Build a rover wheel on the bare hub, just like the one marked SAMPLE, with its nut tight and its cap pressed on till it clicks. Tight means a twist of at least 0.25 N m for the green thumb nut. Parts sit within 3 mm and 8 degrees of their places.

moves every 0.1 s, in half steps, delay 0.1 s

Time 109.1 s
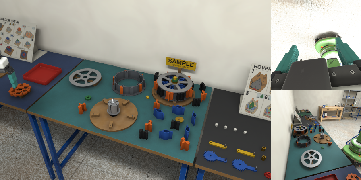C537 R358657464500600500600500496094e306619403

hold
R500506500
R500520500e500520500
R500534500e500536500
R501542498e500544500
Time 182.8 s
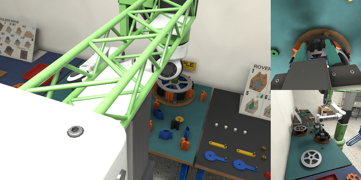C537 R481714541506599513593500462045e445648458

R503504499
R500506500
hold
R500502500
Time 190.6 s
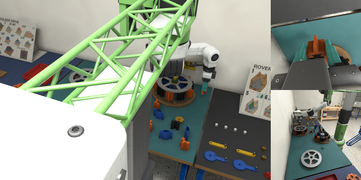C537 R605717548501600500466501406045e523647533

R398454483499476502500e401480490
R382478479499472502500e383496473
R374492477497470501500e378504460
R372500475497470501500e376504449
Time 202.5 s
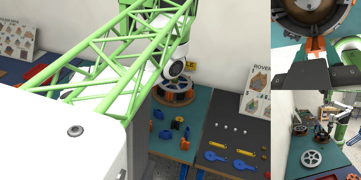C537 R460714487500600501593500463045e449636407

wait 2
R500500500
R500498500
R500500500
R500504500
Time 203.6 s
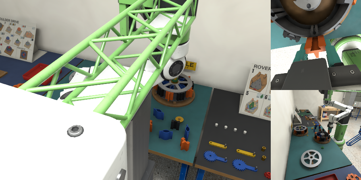C537 R460715487500600500593500462045e449637407

R500496500
R500506500
hold
hold
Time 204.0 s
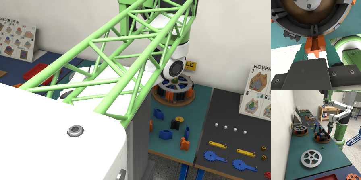C537 R460715487500600501593500462045e449637407

hold
R500508500
R500520500
R502532501
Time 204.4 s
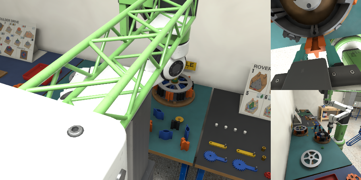C537 R460717487500600500593500462045e449638407

R502540501
R502542501e502518508
R502540501
R499530502
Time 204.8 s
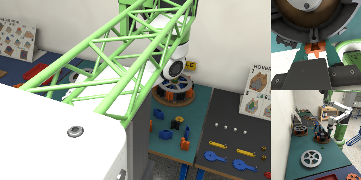C537 R460726487500600500593500462045e450642409

R502518501
R502508501
hold
hold
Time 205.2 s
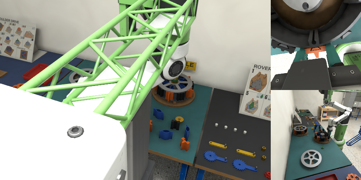C537 R460728487500600500593500462045e450643409

hold
R499500502500500500510
R499500502500500500509
hold
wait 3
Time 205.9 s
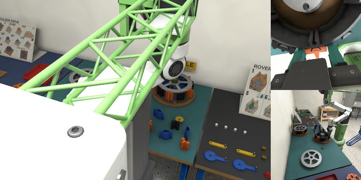C537 R460728487500600500593500462054e450644409

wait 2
R501490498
R501476498
R500460500
R500450500
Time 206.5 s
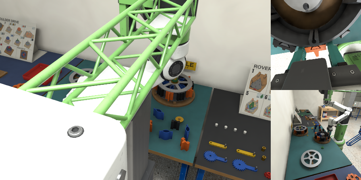C537 R460725487500600500593500462054e449641409

R500454500
R500468500
R500486500
hold
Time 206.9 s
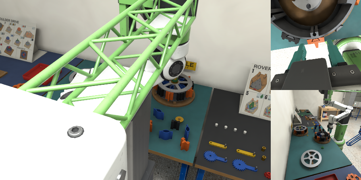C537 R460717487500600500593500462054e449637408

hold
hold
B499502500
B497506500
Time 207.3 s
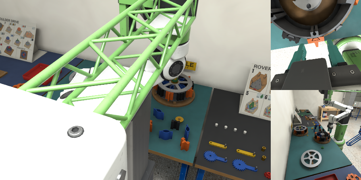C537 R459717487500600500593500462054e448637408

B495510500
B494514500
B492518500
B490522500
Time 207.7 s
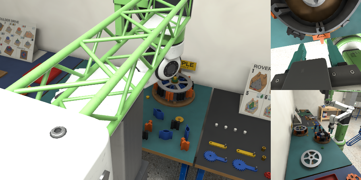C537 R453717487500600500593500462054e442637408

B488526500
B487529499
B486532499
B484534500
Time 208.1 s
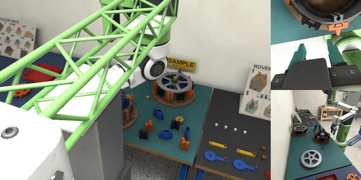C537 R439717487500600500593500462054e428637408

B483536500
R501498498 B483538500
B482540500
B481541499
